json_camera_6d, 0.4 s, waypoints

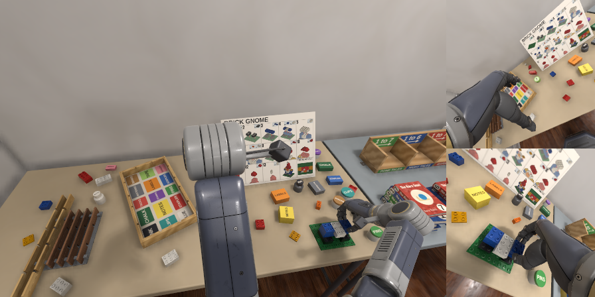R 428 260 753, -1 76 64, -16 -64 75, 27, tips 15 25 124, 23 66 125, 6 66 126, -10 43 56, -22 42 51. L -14 86 482, 0 76 65, 15 64 -75, 96, tips 15 12 123, 21 -106 124, 4 -106 125, -13 -107 122, -28 -104 102. Base. Camera 760, 0 -76 -65
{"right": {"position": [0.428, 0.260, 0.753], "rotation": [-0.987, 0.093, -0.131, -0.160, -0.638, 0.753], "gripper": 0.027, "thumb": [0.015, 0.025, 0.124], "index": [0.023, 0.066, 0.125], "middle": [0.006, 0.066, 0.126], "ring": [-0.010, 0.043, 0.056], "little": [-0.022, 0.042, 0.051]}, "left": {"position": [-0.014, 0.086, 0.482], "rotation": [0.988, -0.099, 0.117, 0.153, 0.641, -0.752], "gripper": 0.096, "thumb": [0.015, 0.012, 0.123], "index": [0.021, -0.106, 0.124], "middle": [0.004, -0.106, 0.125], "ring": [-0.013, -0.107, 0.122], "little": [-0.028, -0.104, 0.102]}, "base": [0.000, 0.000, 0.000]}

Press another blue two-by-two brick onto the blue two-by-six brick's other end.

{"right": {"position": [0.428, 0.265, 0.755], "rotation": [-0.987, 0.094, -0.130, -0.160, -0.638, 0.753], "gripper": 0.012, "thumb": [0.016, 0.042, 0.120], "index": [0.023, 0.059, 0.123], "middle": [0.005, 0.057, 0.122], "ring": [-0.010, 0.044, 0.056], "little": [-0.022, 0.042, 0.051]}, "left": {"position": [-0.014, 0.086, 0.482], "rotation": [0.988, -0.099, 0.117, 0.154, 0.641, -0.752], "gripper": 0.096, "thumb": [0.015, 0.012, 0.123], "index": [0.021, -0.106, 0.124], "middle": [0.004, -0.106, 0.125], "ring": [-0.013, -0.107, 0.122], "little": [-0.028, -0.104, 0.102]}, "base": [0.000, 0.000, 0.000]}
